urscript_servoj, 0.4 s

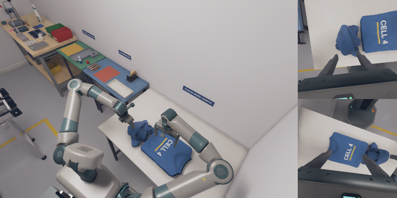R joints 117 42 -91 116 -64 96 -104, 488 -187 318, 0 0 -100, 0 100 0, 128. L joints 115 36 -99 128 -84 81 -98, 501 124 232, 21 -3 -98, -15 -99 0, 77. Torso joints 658. Base. Camera 0 -368 1276, 57 36 -74, 54 -84 0
servoj([2.0402, 0.7326, -1.5828, 2.0330, -1.1241, 1.6827, -1.8176]) # right
rq_move(0) # right
servoj([2.0038, 0.6308, -1.7361, 2.2341, -1.4574, 1.4054, -1.7082]) # left
rq_move(102) # left
set_torso([0.658])
set_base([0.000, 0.000, 0.0000])

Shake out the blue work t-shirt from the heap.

servoj([1.9763, 0.5997, -1.7446, 2.2470, -1.5276, 1.3820, -1.6748]) # left
